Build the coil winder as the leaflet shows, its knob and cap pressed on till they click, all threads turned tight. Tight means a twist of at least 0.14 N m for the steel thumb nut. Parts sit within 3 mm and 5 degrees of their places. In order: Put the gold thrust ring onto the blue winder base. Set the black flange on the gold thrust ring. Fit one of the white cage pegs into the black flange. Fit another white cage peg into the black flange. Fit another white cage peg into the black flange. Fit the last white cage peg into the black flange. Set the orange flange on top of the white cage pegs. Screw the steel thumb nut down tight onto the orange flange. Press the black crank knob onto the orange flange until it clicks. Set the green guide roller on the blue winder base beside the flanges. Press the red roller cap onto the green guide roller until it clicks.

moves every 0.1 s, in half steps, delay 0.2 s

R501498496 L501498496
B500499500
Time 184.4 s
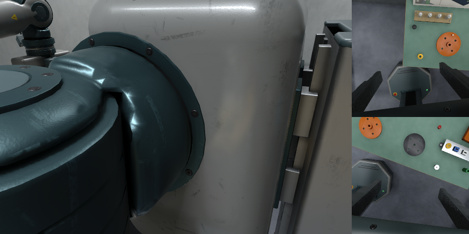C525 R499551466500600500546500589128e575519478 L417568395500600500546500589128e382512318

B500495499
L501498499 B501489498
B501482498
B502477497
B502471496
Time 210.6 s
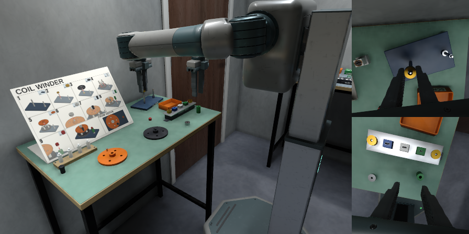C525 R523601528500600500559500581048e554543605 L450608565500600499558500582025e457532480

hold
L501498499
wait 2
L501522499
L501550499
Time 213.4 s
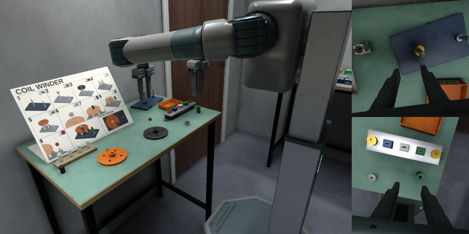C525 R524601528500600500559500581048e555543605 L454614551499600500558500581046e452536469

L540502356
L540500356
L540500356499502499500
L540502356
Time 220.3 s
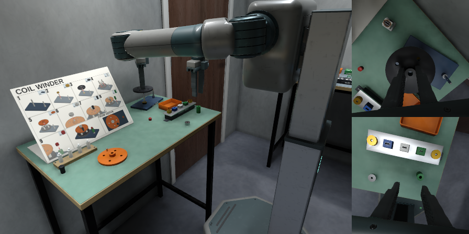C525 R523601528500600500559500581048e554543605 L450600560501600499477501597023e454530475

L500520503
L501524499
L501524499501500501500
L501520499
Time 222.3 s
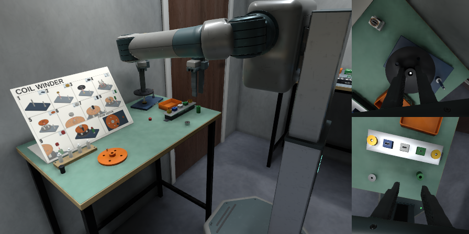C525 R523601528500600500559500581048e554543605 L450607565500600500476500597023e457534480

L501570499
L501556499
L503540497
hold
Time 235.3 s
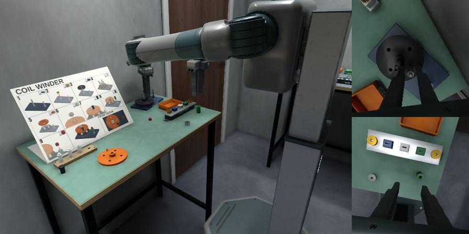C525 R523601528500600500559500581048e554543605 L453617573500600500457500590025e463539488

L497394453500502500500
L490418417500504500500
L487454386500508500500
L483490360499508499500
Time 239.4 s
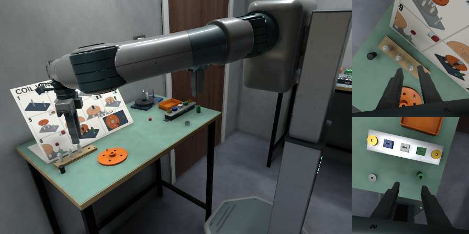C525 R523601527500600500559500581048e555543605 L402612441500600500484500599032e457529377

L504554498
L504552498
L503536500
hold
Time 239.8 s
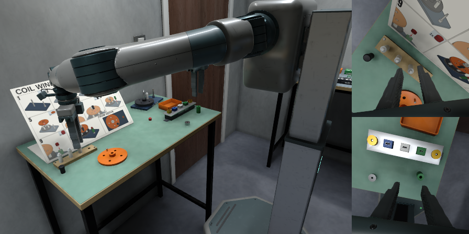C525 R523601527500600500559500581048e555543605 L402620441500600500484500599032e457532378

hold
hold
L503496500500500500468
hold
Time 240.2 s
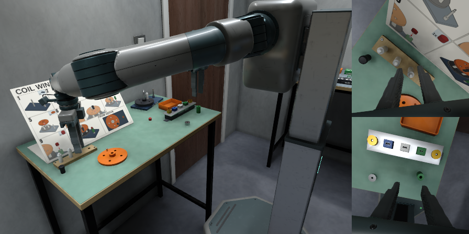C525 R523601527500600500559500581048e555543605 L402622441500600500484500599032e457533379

hold
hold
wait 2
L503468503
L507438507
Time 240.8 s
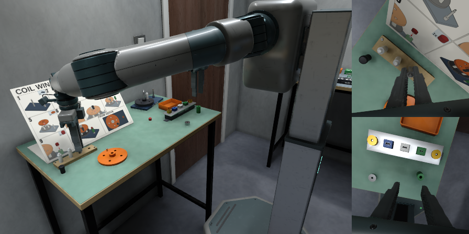C525 R523601527500600500559500581048e555543605 L402622441500600500484500599012e457533379

L521410528
L540406551
L558430582
L571460603
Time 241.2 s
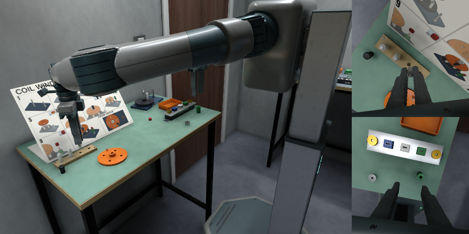C525 R523601527500600500559500581048e555543605 L405611444500600500484500599012e457529378

L578486615e471500560
L580496619
L581498618
L581498618
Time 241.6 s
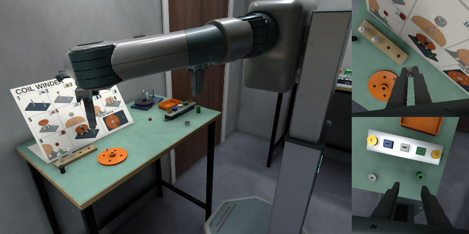C525 R523601527500600500559500581048e555543605 L415606460499600500484500599012e454529383

L583498619
L583498619
L583498619
L581498621e478508605
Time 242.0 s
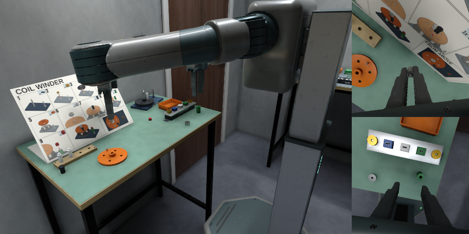C525 R523601527500600500559500581048e555543605 L429606482500600500484500599012e448531400

L577500622e481506614
L570498624
L560498628
L548498633
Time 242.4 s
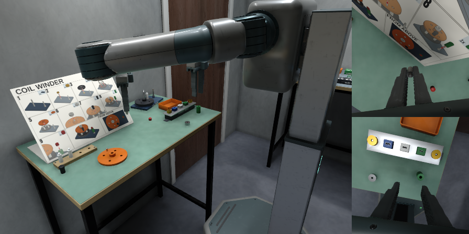C525 R523601527500600500559500581048e555543605 L442606502500600500484500599012e445532418

L535498638
L521498641
L507498641
L496498642
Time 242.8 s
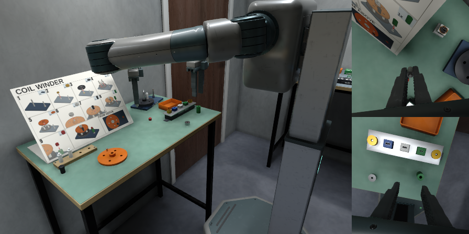C525 R523601527500600500559500581048e554543605 L448607525500600499484501599012e445533441

L486498640
L479500639
L474502638
L474508630
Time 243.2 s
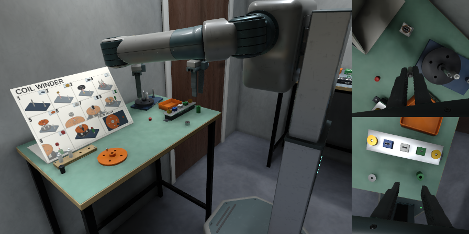C525 R523601528500600500559500581048e554543605 L447607546501600499484501599012e448534458

L480524600
L488538563
L494536527
hold
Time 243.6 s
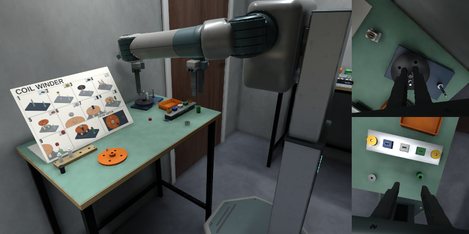C525 R523601528500600500559500581048e554543605 L443609567501600499484501599012e458534481

hold
hold
L501498499
hold
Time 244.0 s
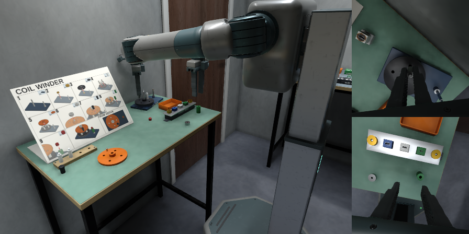C525 R523601528500600500559500581048e554543605 L442613569500600500484500599012e461536485

hold
L500502497
L500506497
L500512497
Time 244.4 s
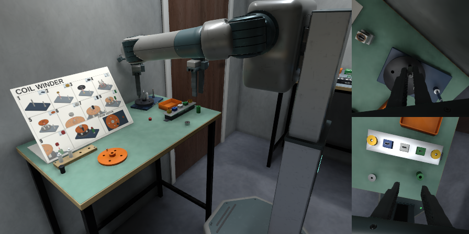C525 R523601528500600500559500581048e554543605 L442613569500600500484500599012e461536486

L501516499
L501514499
L503512497
hold
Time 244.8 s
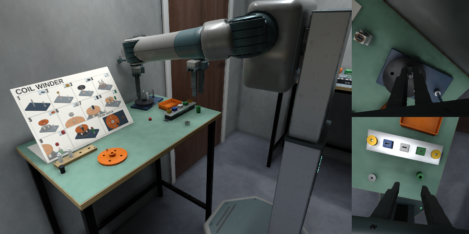C525 R523601528500600500559500581048e554543605 L442616569500600500484500599012e461538486

hold
hold
hold
hold
hold
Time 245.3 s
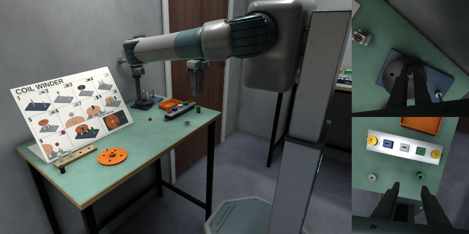C525 R523601528500600500559500581048e554543605 L442617569500600500484500599012e461538486

L500498497
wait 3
L503500497
L503502497
L503504497
hold
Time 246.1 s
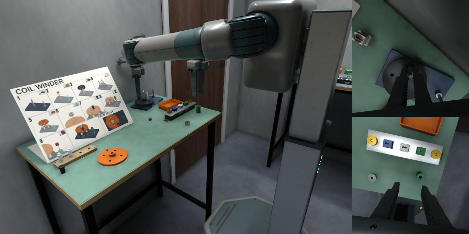C525 R523601528500600500559500581048e554543605 L442617568500600500484500599012e461538486

hold
hold
L501496499500500500513
hold
hold
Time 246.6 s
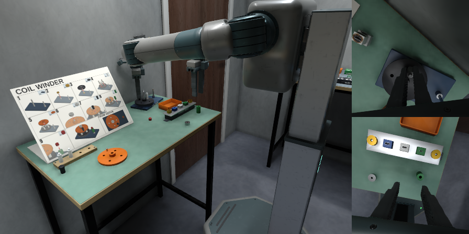C525 R523601528500600500559500581048e554543605 L442617568500600500484500599012e461539486

hold
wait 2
L503468497
L504438490
L510424460
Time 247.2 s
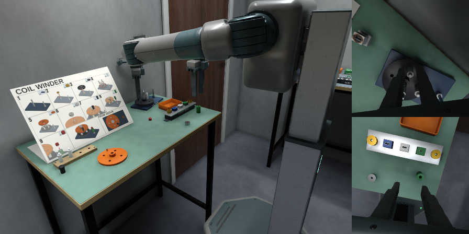C525 R523601528500600500559500581048e554543605 L442617568500600500484500599025e461539486

L519436422
L523462385
L527484363500500500507
L527500355
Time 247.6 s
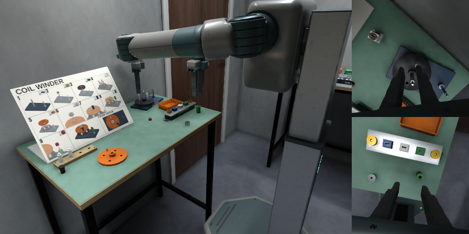C525 R524601528500600500559500581048e555543605 L444606559499600500484500599025e454533474

L527506352
L518508352
L510508353
L494508352
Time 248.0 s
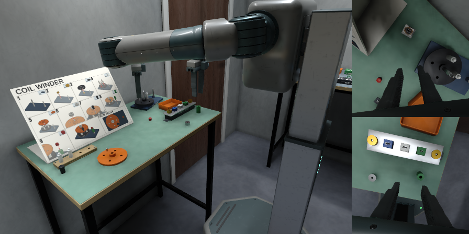C525 R523601527500600500559500581048e555543605 L448606535499600501484499599032e446533449

L481508353
L465508357
L452508361e506492371
L438506367
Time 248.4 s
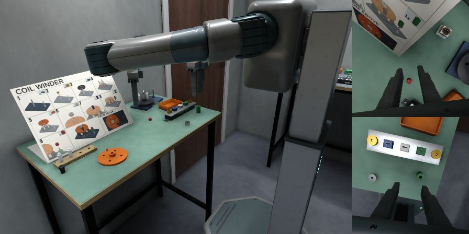C525 R523601527500600500559500581048e555543605 L445607511499600501484499599032e444534426

L430506373
L426504378
L421504379
L421504379
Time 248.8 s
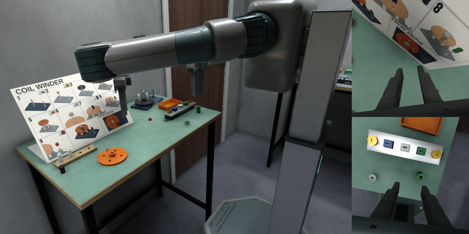C525 R523601527500600500559500581048e555543605 L434609489500600501484499599032e447532405

L420504381
L421504379
L420504381e525492436
L421504379e524490443
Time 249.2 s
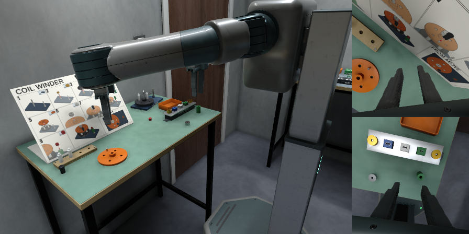C525 R523601527500600500559500581048e555543605 L422610472500600501484500599032e450531393

L421504379e523492450
L420504381e520494458
L423504383
L433502399
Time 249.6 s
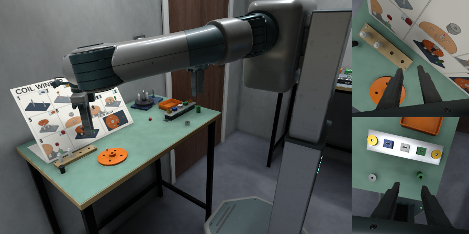C525 R523601527500600500559500581048e555543605 L406611449500600500485500599032e456530380

L450502422
L470498453
hold
hold
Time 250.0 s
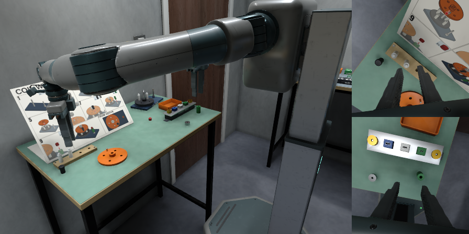C525 R523601527500600500559500581048e555543605 L397612435500600501484500599032e458529377

hold
hold
L503498500
hold
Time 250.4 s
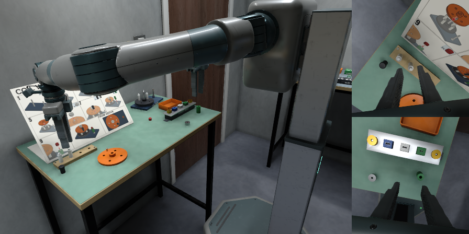C525 R523601527500600500559500581048e555543605 L396612433500600500484500599032e458529376

L503498503
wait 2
L504518501
L504540498
L504556498
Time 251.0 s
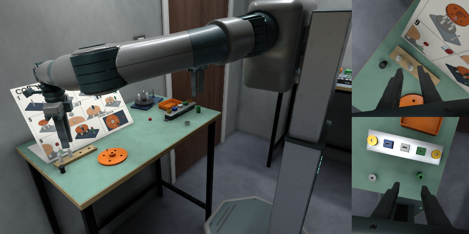C525 R523601527500600500559500581048e555543605 L396612434500600500484500599032e458529376

L504554498
L503534500
hold
L503500500500500500500
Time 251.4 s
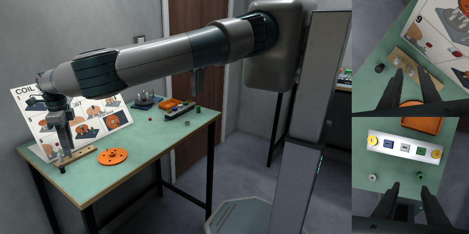C525 R523601527500600500559500581048e555543605 L396621434500600500484500599032e458532377

hold
L503498500500500500468
hold
hold
hold
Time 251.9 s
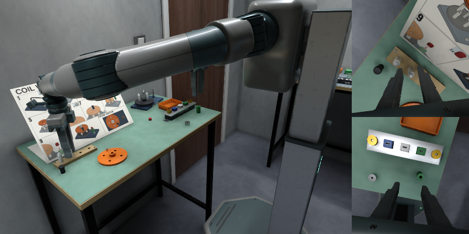C525 R523601527500600500559500581048e555543605 L396622434500600500485500599032e457533378

hold
hold
hold
hold
hold
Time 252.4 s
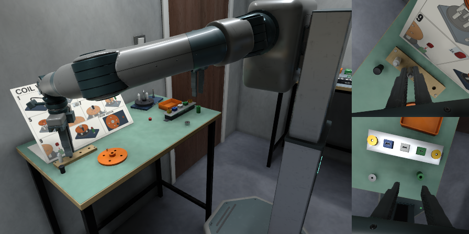C525 R523601527500600500559500581048e555543605 L396622433500600500485500599012e457533378

hold
L504466501
L507434507
L521408528
L538406555
L558430587e484480526
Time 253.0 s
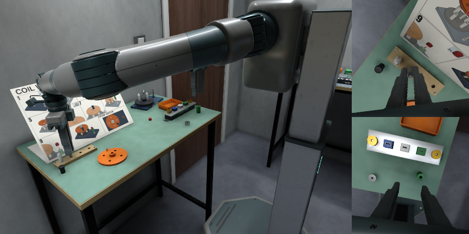C525 R523601527500600500559500581048e555543605 L396616434500600500484500599012e458530376

L571458608e476490543
L579482618e473498552
L581492621e472506559
L581496621e471508566
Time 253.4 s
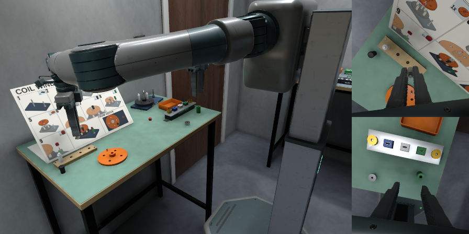C525 R523601527500600500559500581048e555543605 L405606448499600500484500599012e455528381

L582496623e470506573
L579496624
L577496625
L573494627
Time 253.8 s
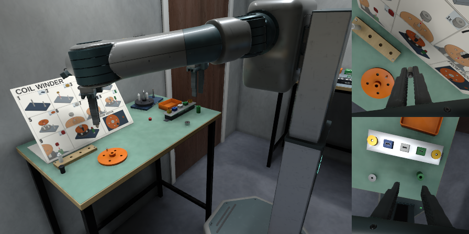C525 R523601527500600500559500581048e555543605 L417605466500600500484500599012e452529389

L572496628
L569496631
L566496631
L563496631
